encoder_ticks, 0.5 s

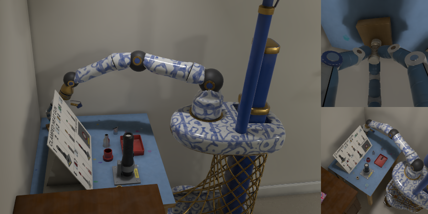R joints 21 76 25 43 -33 42 -70, 781 -157 51, 39 -9 -92, 31 95 3, 12, tips 0 -14 146, 12 7 146, -11 7 146. Torso joints 523. Base. Camera 528 1419 1026, -15 -86 -49, -99 13 7
2285,2915,2330,2538,1670,2524,1251,12,0,-14,146,12,7,146,-11,7,146,523,0,0,2048

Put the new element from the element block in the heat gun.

2304,2847,2346,2585,1681,2554,1225,15,0,10,131,-16,-10,124,17,-9,124,523,0,0,2048
